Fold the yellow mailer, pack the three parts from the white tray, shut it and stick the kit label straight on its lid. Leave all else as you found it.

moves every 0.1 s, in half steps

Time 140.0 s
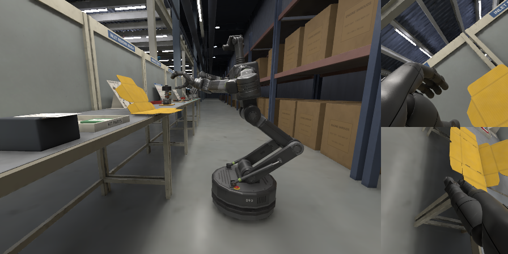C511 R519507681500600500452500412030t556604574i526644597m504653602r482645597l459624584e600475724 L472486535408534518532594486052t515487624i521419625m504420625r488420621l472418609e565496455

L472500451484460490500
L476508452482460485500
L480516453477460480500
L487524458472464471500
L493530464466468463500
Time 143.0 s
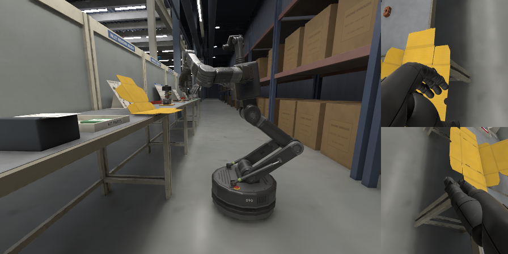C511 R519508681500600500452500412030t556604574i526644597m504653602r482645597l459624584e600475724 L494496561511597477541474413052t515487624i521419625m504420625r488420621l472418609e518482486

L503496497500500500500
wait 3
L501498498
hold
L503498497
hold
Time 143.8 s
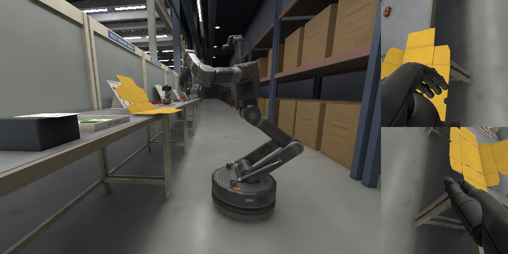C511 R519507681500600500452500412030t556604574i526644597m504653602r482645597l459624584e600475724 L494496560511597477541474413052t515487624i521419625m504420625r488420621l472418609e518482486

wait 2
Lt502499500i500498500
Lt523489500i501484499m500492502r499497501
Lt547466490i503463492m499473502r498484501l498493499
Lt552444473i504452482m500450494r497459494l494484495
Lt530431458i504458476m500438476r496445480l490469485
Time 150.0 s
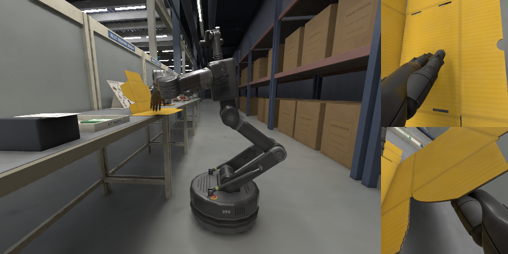C511 R403517617481592465458460419030t556604574i526644597m504653602r482645597l459624584e494494667 L447530540511595472535470411030t556396574i527357597m504346600r482355597l461378587e472498461

R560424497520484490500e505444523 L505546491532500513500m501505505
R567430495523484489500 L504548493532500513500m501505505l499498497
R576436494523484489500 L504550495534500511500
R585450493522484491500 L501550496532500511500
R590466490522488491500 L500550500532500511500m500504506l500498498
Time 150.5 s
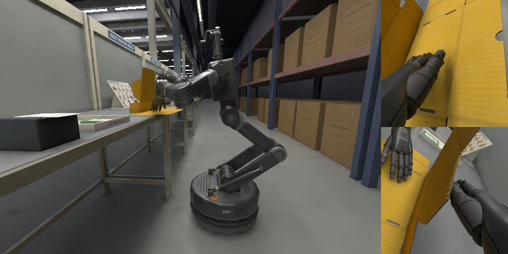C511 R419501616492598480466479408030t555604574i526644597m504653602r482645597l459624584e498482674 L447540540499600501537501407031t556396574i527356596m505345598r483355597l460378587e488506446

R592482489522490492500t503499500e532476530 L501548504530500510500
R594496485520492492500e534480530 L500548506530500510500m500505507e544518477
R594512485522494492500 L499544508527500509500i500502502m500505506r500502502l500498498
R585522484522494491500 L500538506519500506500m500505507r500502503
R553530482521494482500t501500500 L501528504508500503500i500503504r500503504
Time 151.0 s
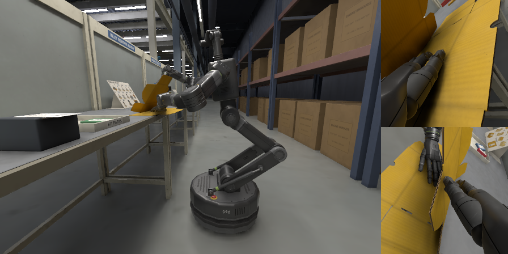C511 R443500614499600500472500404030t557603574i526644597m504653602r482645597l459624584e506478681 L446548543487594532535535413032t556396574i527354594m505344598r482353595l460376585e500510440

R516532478522496473500 Li500504504m500506508
R490534473522496467500t498501500 L500514500t499500500i500504505m500508510r500503504l499500500
R480530472522494467500t497501500 Li500505505m500509510r500503504l499499499
R477526473523496470500t496501500 Lt499500501
R475522473523498470500t499501500i501500500 Lt499499501i500505506m500510511
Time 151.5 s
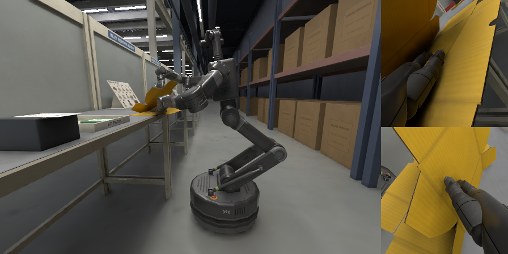C511 R446508608523595519480524405030t556604574i526644596m504653602r482645597l459624584e492476668 L445549544484592537534540415031t555396574i527355595m505345600r482353596l460376584e501511440

R470520471523498468500 Lt501500500m499509509r500504504
R466518470523498468500i501499501 Lr500504504
R468520468525502470500 Li500505506
R473520472522504473500 Lt499500500r500504504
R477502494508502494500 Lt501500500i500506506
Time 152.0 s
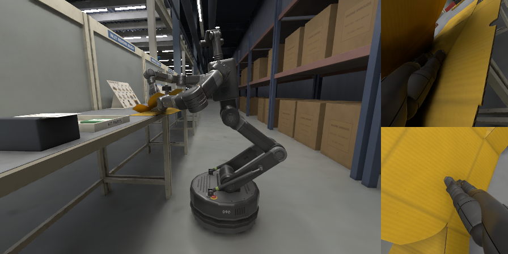C511 R438513601550578537490548413029t555604574i527643597m507654602r482645597l459624584e478474646 L445549544484592537534540415030t555396574i527356596m505346601r482355597l460376584e501511440

R478490516494500517500e506486515 Lt500500501i500505506r500504504
R477488530485502531500m496499500 Li500506506m499509509
R476490534482504534500 Lt499500500r500505505
R476496534483506532500i499500500m499500500 Lt501500500m499509509
R474498533483506532500m501501500 Lt500500499
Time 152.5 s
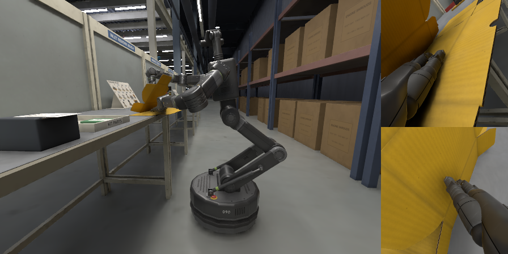C511 R431512606532591526478534409029t555604574i527643597m503653602r482645597l459624584e482474655 L445549544484591537534540415030t556396575i527356596m504346601r482355597l460376584e501511440

R466508537479504531500 Lm499509510r500505505
R459518541477502530500 Lt499500500r500504505
R456524542475502530500 Li501505506
R456524544476504528500 Lr500505505
R462526557477504524500 L504514495488500492500m499509509r500504505
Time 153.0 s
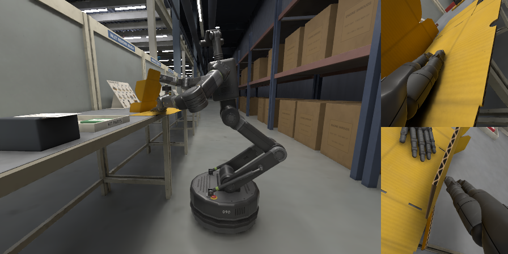C511 R420516615507600506469508405029t555604574i526643597m504654602r482645597l459624584e490481665 L445549544484591537534540415030t555396574i527356597m504346602r482355598l460376584e501511440

R471528573479506518500e532526532 L504512495484500490500i500506506
R482532591481508513500 L504508495480500489500r500504504
R492530601482508509500 L504504493479500489500
R506528603485508508500 L504502493477500488500r500504504
R521524602488508504500 L504500493475500487500r500503503
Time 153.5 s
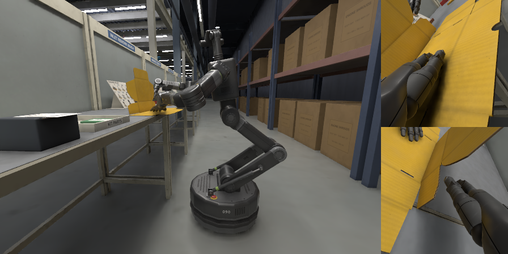C511 R415524635496599490464489407029t555604574i526643597m504654602r482645597l459624584e498488673 L446547543487594531535533412029t555396574i527357597m504347602r482356598l460376584e499509440

R537520599492506504500 L504500493475500487500
R552516591495506503500e557504542 L504498493473500487500i501504504
R569512570500508500500e575496553 L504496493471500486500
R583506543508508496500 L504494493470500488500
R597502513513510494500 L504492493469500485500
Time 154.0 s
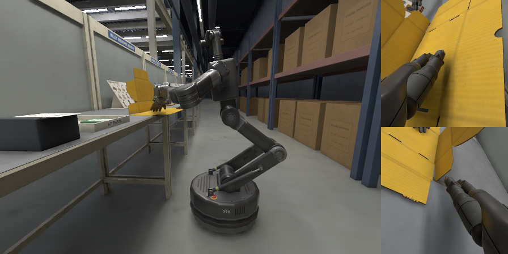C511 R429529658494599487458486411029t555604574i526643597m504654602r482645597l459624584e516489685 L446542542493599514536516408029t555396574i527358599m504346602r482357599l460376584e493507443

R596496496513510494500 L504492493469500485500m500509509
R566496491508506494500 L504498495476500490500r501501502
Li500501502r501501501
R501498496501500498500 L502512494i500500501r501500500
hold
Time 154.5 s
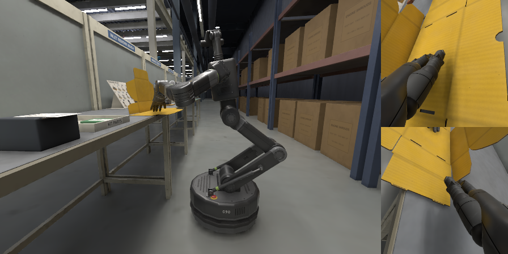C511 R443528658496600494453493412029t555604574i526643597m504654602r482645597l459624584e529487691 L447540541497600504537505407029t555396574i527359599m504346601r482357600l460376584e488505446

Lr500499499
Li500499498m500510510
R503498492500502500500 Li500498498r500499499
R517496457503508499500 Li500499498r500499499
R534494418506514496500 Li499500500m501511511
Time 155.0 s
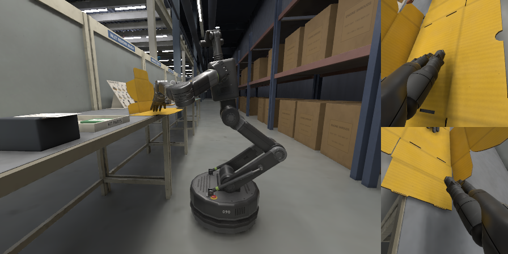C511 R445528652497600495450495414029t555604574i526643597m504654602r482645597l459624584e530487691 L447540541497600504537505407030t555396574i527357597m504346601r482356598l460376584e488505446

R544490394508516494500 Li499500500
R545490391508518494500
R544492393508518496500e497488501 Lm501511512
R541494391506518496500 Lm501512512
R524502390506514496500
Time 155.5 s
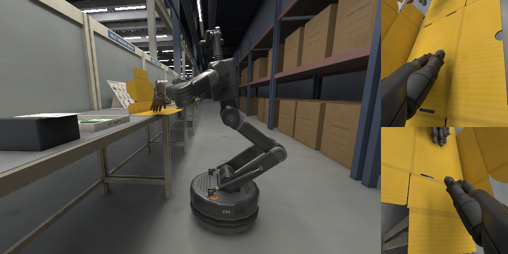C511 R456527625502600503437503423029t555604574i526643597m504654602r482645597l459624584e530484692 L447540541497600504537504407030t555396574i526356597m504346601r482355598l460376584e488505446

R507512386504512495500
R496518387503510497500 Lm501512512
R495520391501508498500 Lm501513513
R496526412501506498500
R498536436
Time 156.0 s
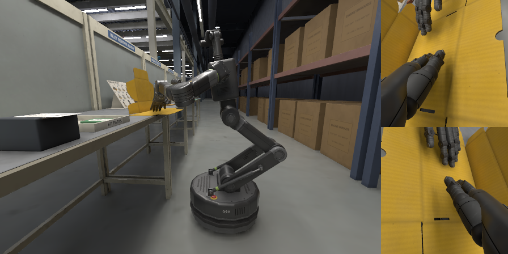C511 R455533599505600505432507427029t555604574i526643597m504654602r482645597l459624584e511491682 L446540541497600504537505407030t555396574i526356597m505346601r482355598l460376584e488505446

R498542463
R498544480 L501508496
R501528492m500501499 L493490489490502492500m500514514
R503518499 L480470478486502491500
Ri501499501m501497504 L465464459485502493500
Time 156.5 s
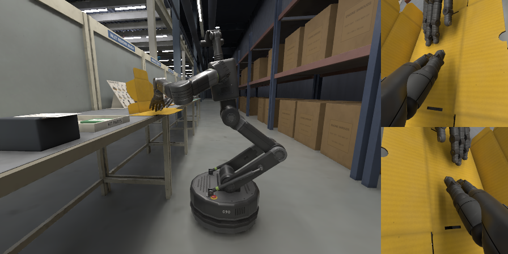C511 R455539595502600503431503428032t555604574i526644595m504658596r482646596l459624584e509496679 L444536538500600500536500407026t555396574i526357597m506354610r482355598l460376584e486504447

Rm501495506r501498502 L453466440489502494500m499508507
R502510501506500494500 L446474423491502495500m499502501
Ri500499502m501494507r500498502e489492494 L441480413491500497500m499493493
Ri500498502m501493507r500498503 L438484408492500497500m499489489
Rm501493508 L439488410494500498500m500490491
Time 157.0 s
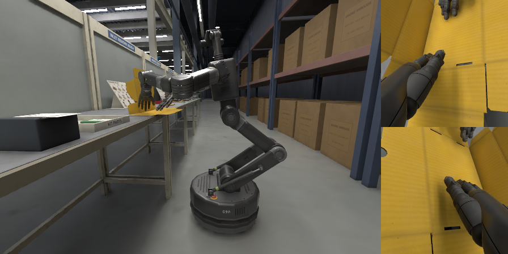C511 R455538595501600503431503428031t555604574i527644596m504657596r482645597l459624584e509495680 L430531517503600493535492406028t555396574i526357597m504351606r482355598l460376584e487497444

R504510501m501491510 L431500418494500498500m500494494
Ri500498502m501490512 L424512432496502501500
Ri500499502m501490512 L430518462
Rm501490512 L439514486498502499500
Rm501491510 L447508507498508499500
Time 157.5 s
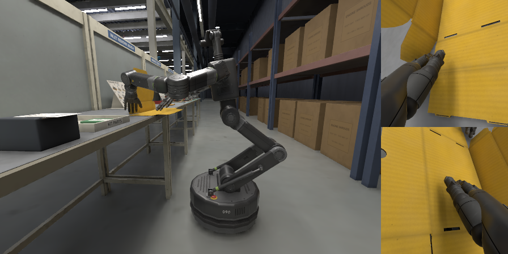C511 R454538595501600503431502428030t555604574i527643597m504656598r482644598l459624584e509495680 L413534505504599491533490406030t555396574i526357597m504347602r482355598l460376584e482497448

Rm501490511 L451504520499516502500
Rm501489512r500499500 L454502529499522502500
Rm501488512 L454502535499526502500
Rm501488513 L459502541499528502500
Ri501500501m501487513 L465502543499528502500
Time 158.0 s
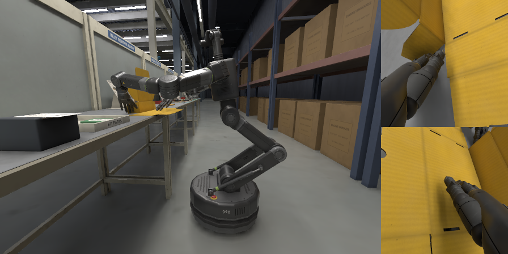C511 R454538595501600502431502428030t555604574i527643598m504656599r482644598l459624584e509495680 L401535513501600490512490401029t555396574i526357597m505347603r482355598l460376584e471496463

Rr500500501 L476500540499526502500
Ri501500500m501487514 L484498535500520500500
L493498521500512500500m499499498
Rm501486514 L497498509
Ri500500499m501485515 Lm500498498
